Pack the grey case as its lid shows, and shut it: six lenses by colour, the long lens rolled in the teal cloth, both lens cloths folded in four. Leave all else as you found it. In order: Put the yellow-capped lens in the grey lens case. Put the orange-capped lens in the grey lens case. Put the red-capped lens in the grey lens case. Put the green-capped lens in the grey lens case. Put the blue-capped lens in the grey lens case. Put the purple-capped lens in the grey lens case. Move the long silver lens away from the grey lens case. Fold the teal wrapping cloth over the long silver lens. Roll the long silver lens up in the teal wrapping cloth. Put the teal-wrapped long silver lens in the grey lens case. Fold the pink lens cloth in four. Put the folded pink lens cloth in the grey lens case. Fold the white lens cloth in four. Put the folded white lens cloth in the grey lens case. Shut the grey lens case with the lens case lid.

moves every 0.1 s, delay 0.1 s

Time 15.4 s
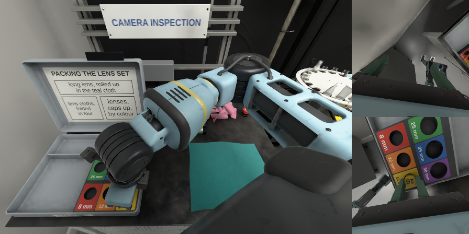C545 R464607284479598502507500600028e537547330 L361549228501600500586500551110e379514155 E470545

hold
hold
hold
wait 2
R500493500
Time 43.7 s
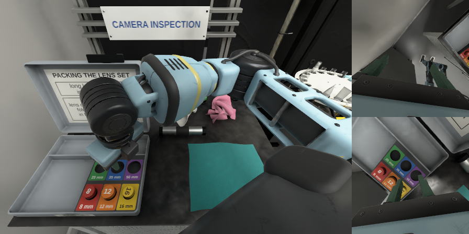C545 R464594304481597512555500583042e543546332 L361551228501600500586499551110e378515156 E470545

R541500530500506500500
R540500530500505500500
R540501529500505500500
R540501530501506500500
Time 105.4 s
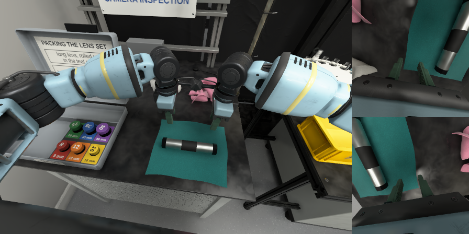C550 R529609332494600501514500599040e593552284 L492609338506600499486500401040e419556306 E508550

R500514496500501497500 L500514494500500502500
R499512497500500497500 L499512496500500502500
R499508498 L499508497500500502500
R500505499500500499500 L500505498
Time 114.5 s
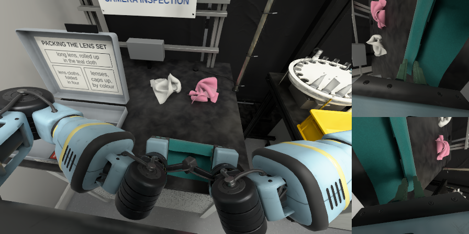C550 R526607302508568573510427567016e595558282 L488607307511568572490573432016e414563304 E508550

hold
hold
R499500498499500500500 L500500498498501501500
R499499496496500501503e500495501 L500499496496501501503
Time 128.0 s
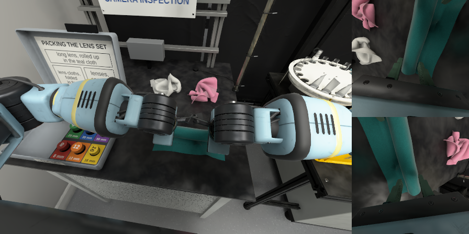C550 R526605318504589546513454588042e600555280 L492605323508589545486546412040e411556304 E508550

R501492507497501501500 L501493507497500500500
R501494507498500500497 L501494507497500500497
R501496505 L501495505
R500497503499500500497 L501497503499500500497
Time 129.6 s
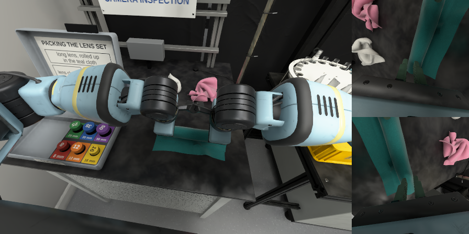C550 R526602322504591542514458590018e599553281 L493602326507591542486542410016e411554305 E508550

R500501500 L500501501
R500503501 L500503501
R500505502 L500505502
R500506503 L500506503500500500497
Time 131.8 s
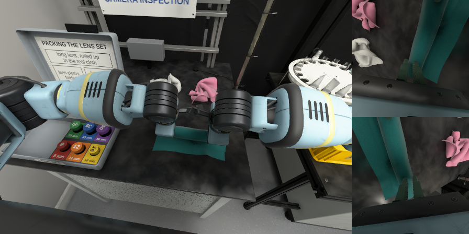C550 R526606322503590542513458590014e600556280 L493606327507591542486542410013e411557304 E508550

R499503494 L499505493
R499503494 L499506494
R500504495 L499506494
R500504495 L499506494
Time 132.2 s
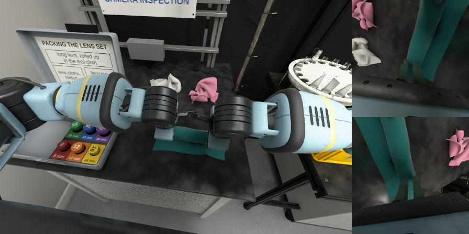C550 R526607320503591542513458590014e600557280 L493607324507591542486542410013e411558304 E508550

R499503494 L499503494
R499502494 L499502494
R499503494 L499503494
R499504494 L499504494
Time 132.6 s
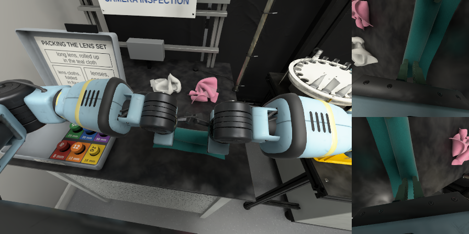C550 R526608317503590543513457590014e600558280 L492608322507591542486542411014e411559304 E508550

R499505493 L499505494
R499506493 L499506494
R500507494 L499506494
R500506494 L499506494
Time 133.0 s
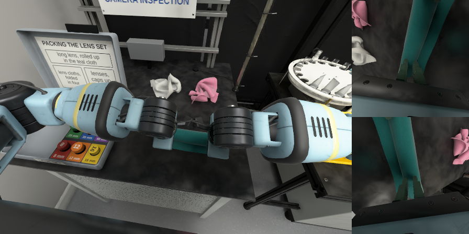C550 R525609315503590543513457589014e600559280 L492609319507590543486543411014e411559304 E508550

R500504494 L499504495
R500504494 L499503494
R499503494 L499503494
R499503494 L499502494
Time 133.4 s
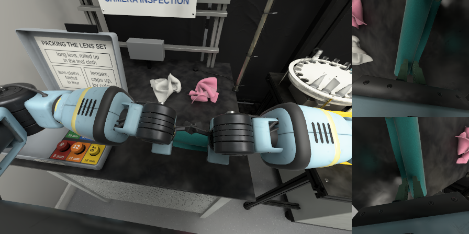C550 R525610312503590542513457590014e600559279 L491610316507591542486543411013e411560303 E508550

R499503494 L499503494
R499503494 L500503494
R499502494 L500503494
R499502495 L499503494
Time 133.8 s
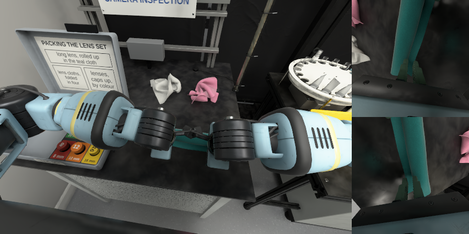C550 R524611309503591542513458590014e600561279 L491611314507591542486542411013e411562303 E508550

R499503495 L499503494
R499503494 L499503495
R500503494 L500503494
R500504494 L499503494
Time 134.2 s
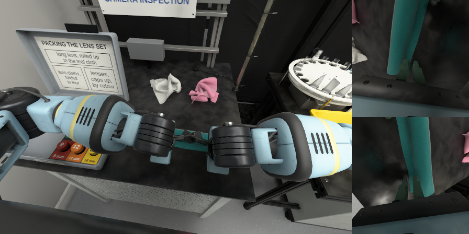C550 R524612306503591542513458590014e600562279 L491613311507591542486542410013e411563303 E508550

R499504494 L499504494
R499504494 L499504495
R499503496 L500503496
hold
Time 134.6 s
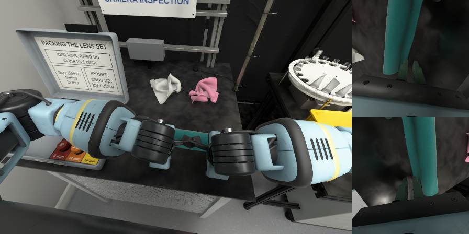C550 R524614304503591542513458590014e599563279 L491614309507591542486542411013e411564303 E508550

hold
R500497501 L500497501
R501493502 L500493502
R501488503499501500500 L500488503499500500500
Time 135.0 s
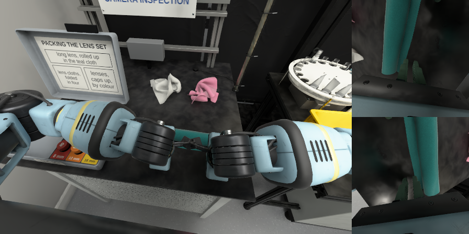C550 R524613304503591542513458590014e599562279 L491613309507591542486542410013e411563303 E508550

R501484505498501500500 L500484505498500500500
R501483509497500500500 L500483509497500500500
R502484512497500500500 L501484512497499500500
R502486514497500501500 L502486515497499500500
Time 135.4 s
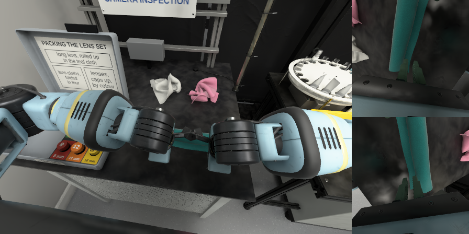C550 R524607307504592539514461591014e600558280 L491607312507592539486539409013e410559304 E508550

R502488516496500501500 L503488516496500501500
R502493518496500500500 L502493518496500501500
R502498519497500500500 L502498519497500500500
R502503517 L502503517498500500500
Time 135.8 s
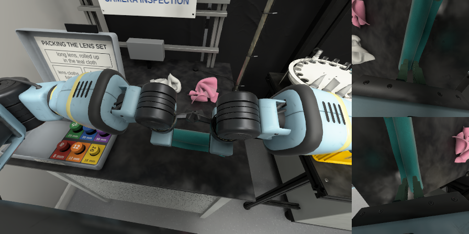C550 R525603314503594534514466593014e599556280 L492603319506594534487534407013e411557304 E508550

R502505514499500501500 L502505514
R502506510 L502505509
R501504506 L501504506500500500500
R500502502
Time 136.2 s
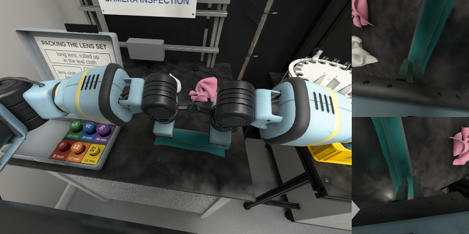C550 R526605320502595533514467593014e599557280 L492605324506594532486533407013e412558304 E508550

hold
hold
hold
R500501500 L500501500
R500502501 L500502501
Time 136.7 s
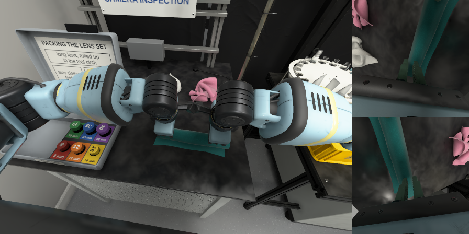C550 R526605320502594533514467593014e599557280 L492605325506594532486533407013e412558304 E508550

R500502501 L500502501
R500502501 L501502501
L501502500
R500502499 L500502499
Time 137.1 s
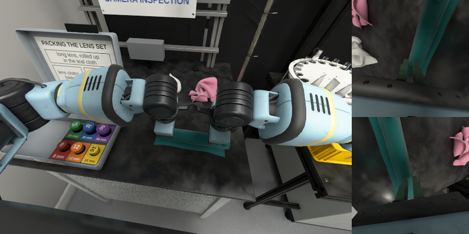C550 R526606320502594533514467593014e599557280 L493606325506594532487533407013e412558304 E508550

R499502497 L499502496
R499503495 L499503494
R499503494 L499503494
R500503493 L499503495
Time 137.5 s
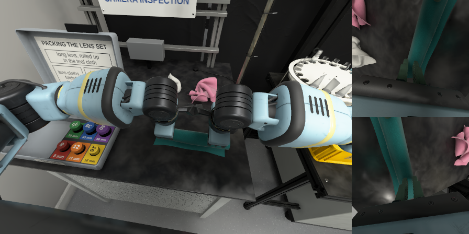C550 R526607319502594533514467593014e599558280 L492607323506594532487533407013e411559304 E508550

R500503494 L499503494
R499504494 L499503494
R499503494 L499503494
R499502494 L499502494
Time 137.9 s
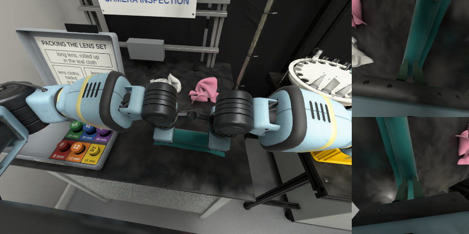C550 R525608316502594533514467593014e599559280 L492608321506594532487533407013e411560304 E508550

R499503494 L499503494
R500504494 L499504494
R500505493 L499504494
R500505493 L499505494
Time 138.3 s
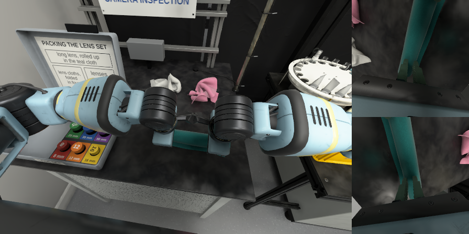C550 R525608313502594533514467593014e600560280 L492608318506594533487533407014e411561304 E508550

R500504494 L499504494
R500504495 L499504494
R500504494 L499503495
R500504494 L499503494
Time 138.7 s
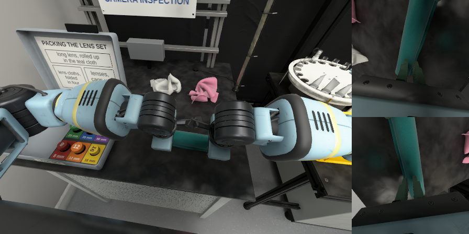C550 R525609311502594533514467593014e600560279 L491609315506594533487533407014e411561303 E508550

R500504494 L499504494
R499504494 L499504494
R499503494 L499502495
R499502494 L499502494
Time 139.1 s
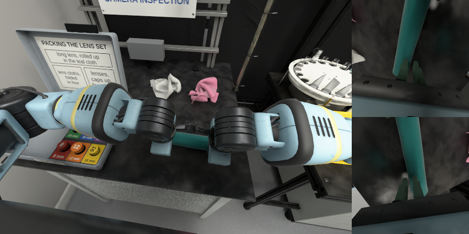C550 R524610308502594533514467593014e600561279 L491610312506594532487533407013e410562303 E508550

R500502494 L499502494
R499502494 L499503494
R499503494 L499503494
R499503495 L500503495
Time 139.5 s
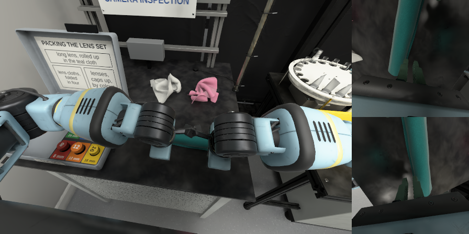C550 R524611305502594533514467593014e600562279 L490611310506594532487533407013e410563303 E508550

hold
hold
hold
R500497500 L500497500
R500493501499500499500 L500493501
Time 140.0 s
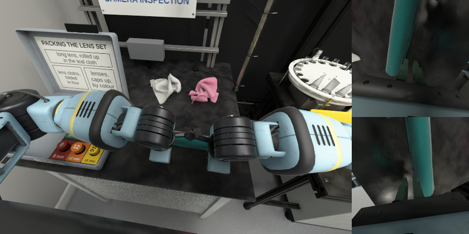C550 R524612304502594533514467593014e600562279 L490612309506594532487533407013e411563303 E508550

R500487502 L500487502
R500483505 L500483504499501500500
R501483509499499500500 L501482509498501500500
R502485514498500500500 L502485514498500501500
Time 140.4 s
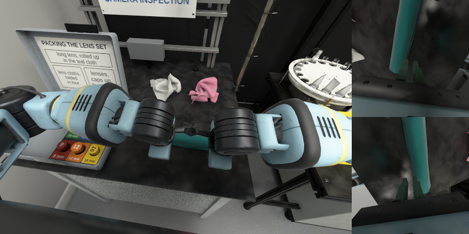C550 R524606305503595532514468594014e599559280 L491606310507595531486532406013e410560304 E508550

R503490517498500500500 L503490517498500501500
R502495519498500501500 L503495518498500500500
R502502517 L502502517
R502507514 L502507514
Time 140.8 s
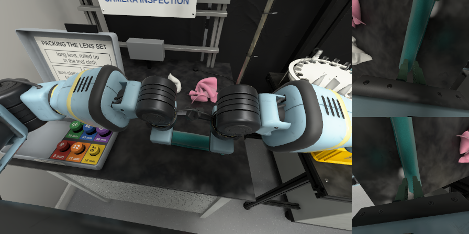C550 R525602313502596529514471595014e599557280 L492602318506596529486529405013e411558304 E508550

R501508509 L501508509
R501505505 L501505506
R500502502
hold
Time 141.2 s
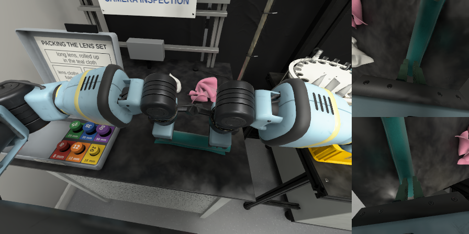C550 R526605316502596529514471595014e599558280 L492605321506596529486529405013e412559304 E508550

hold
R500500500
hold
R500501500 L500501500
R500502501
L500502501
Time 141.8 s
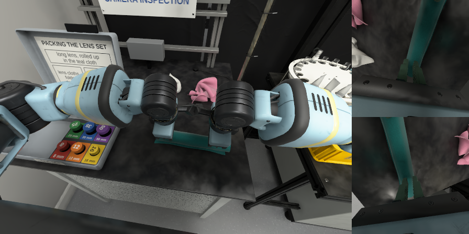C550 R525605317502596529514471595014e599558280 L492605321506596529486529405013e412559304 E508550

R500501500 L500502501
R500502500 L500502500
R500502500 L500502500
R500502498 L500502498
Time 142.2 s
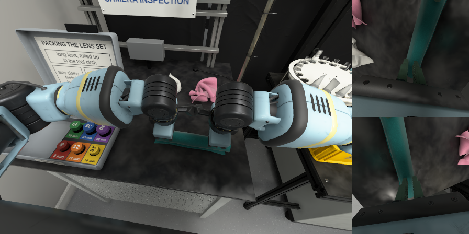C550 R525606317502596529514471595014e599559280 L492606322506596529486529405013e411560304 E508550

R499502496 L499502496
R499503494 L499503494
R499503494 L499503494
R500503494 L499503494
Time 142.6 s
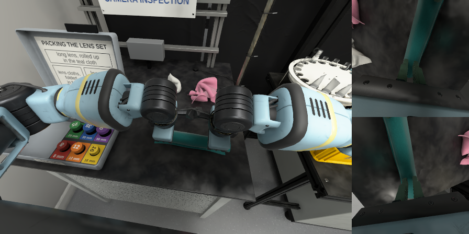C550 R525607315502596529514471595014e599560280 L492607319506596529486529405013e411560304 E508550

R500503494 L499503494
R499503494 L499504494
R499503494 L499504494
R499503494 L499503494
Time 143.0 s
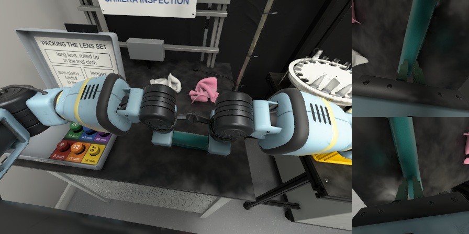C550 R525608312502596529514471595014e599560279 L491608317506595529486530406014e411562303 E508550

R500505494 L499504494
R500505494 L499505493
R500504494 L499504493
R500504494 L499504494
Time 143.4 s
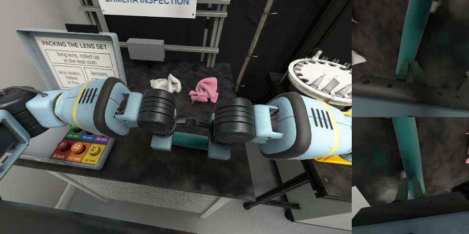C550 R524608309502596530514470595014e599561279 L491609314506595529486530406014e411562303 E508550

R500504494 L499504495
R499504494 L499503494
R499504494 L499503494
R499504494 L499504494
